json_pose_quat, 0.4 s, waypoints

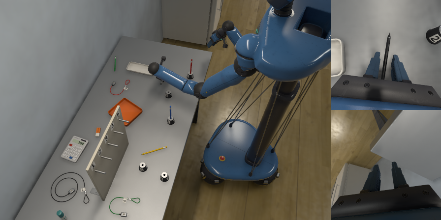R 452 -257 89, 46 -5 -89, 39 91 15, 30. L 597 97 19, -2 -58 -81, -100 4 0, 30. Base. Camera -141 1256 1476, 33 -50 -80, -85 -52 -2
{"right": {"position": [0.452, -0.257, 0.089], "rotation": [0.235, 0.210, 0.949, 0.026], "gripper": 0.030}, "left": {"position": [0.597, 0.097, 0.019], "rotation": [0.221, 0.661, -0.685, 0.213], "gripper": 0.030}, "base": [0.000, 0.000, 0.000]}

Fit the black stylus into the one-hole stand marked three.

{"left": {"gripper": 0.000}}
